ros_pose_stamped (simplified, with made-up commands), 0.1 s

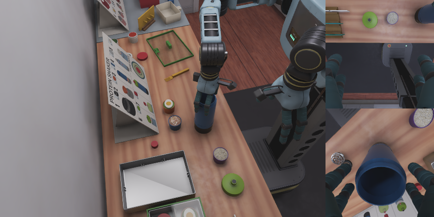R 461 41 179, 0 0 -100, 60 80 0, 86, tips 18 -51 131, 19 51 131, -19 51 131, -19 -51 131. L 350 261 342, 0 0 -100, 0 -100 0, 112, tips 19 66 131, 19 -66 131, -19 -66 131, -19 66 131. Base. Camera 679 557 877, -6 -60 -80, -98 20 -8
right_pose: {position: {x: 0.4610, y: 0.0410, z: 0.1786}, orientation: {x: 0.315, y: 0.949, z: -0.001, w: 0.001}}
right_gripper: {position: 0.0863}
right_thumb: {thumb_x: 0.0182, thumb_y: -0.0513, thumb_z: 0.1307}
right_index: {index_x: 0.0186, index_y: 0.0513, index_z: 0.1311}
right_middle: {middle_x: -0.0186, middle_y: 0.0514, middle_z: 0.1311}
right_ring: {ring_x: -0.0186, ring_y: -0.0513, ring_z: 0.1312}
left_pose: {position: {x: 0.3503, y: 0.2605, z: 0.3424}, orientation: {x: 1.000, y: -0.001, z: 0.002, w: 0.001}}
left_gripper: {position: 0.1117}
left_thumb: {thumb_x: 0.0186, thumb_y: 0.0661, thumb_z: 0.1310}
left_index: {index_x: 0.0186, index_y: -0.0661, index_z: 0.1310}
left_middle: {middle_x: -0.0186, middle_y: -0.0661, middle_z: 0.1310}
left_ring: {ring_x: -0.0186, ring_y: 0.0661, ring_z: 0.1310}
base: {forward: 0.0000, left: 0.0000, turn_left: 0.000}

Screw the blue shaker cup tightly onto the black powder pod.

right_pose: {position: {x: 0.4616, y: 0.0410, z: 0.1780}, orientation: {x: 0.288, y: 0.958, z: -0.001, w: 0.001}}
right_gripper: {position: 0.0860}
right_thumb: {thumb_x: 0.0182, thumb_y: -0.0510, thumb_z: 0.1307}
right_index: {index_x: 0.0186, index_y: 0.0509, index_z: 0.1311}
right_middle: {middle_x: -0.0186, middle_y: 0.0516, middle_z: 0.1311}
right_ring: {ring_x: -0.0186, ring_y: -0.0517, ring_z: 0.1311}
left_pose: {position: {x: 0.3503, y: 0.2606, z: 0.3424}, orientation: {x: 1.000, y: -0.001, z: 0.001, w: 0.001}}
base: {forward: 0.0000, left: 0.0001, turn_left: 0.000}
